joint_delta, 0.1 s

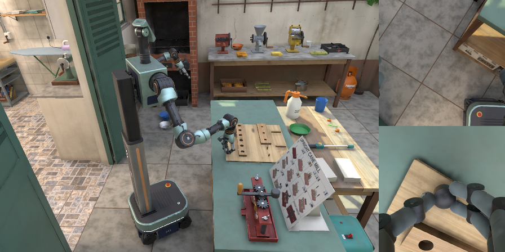R joints -2 40 102 40 -98 -85, 410 -418 51, 0 0 -100, -6 100 0, 15, tips 0 -16 144, 12 16 147, -12 16 146. L joints 14 62 102 -120 83 -79, 542 488 253, 44 0 -90, 0 -100 0, 126, tips 0 75 145, 12 -74 147, -12 -74 147. Torso joints 823. Base. Camera -382 -1525 1100, 36 77 -53, 90 -44 -4

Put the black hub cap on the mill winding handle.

R516558540570465535485t500530482i500473487m500475488 B500500500
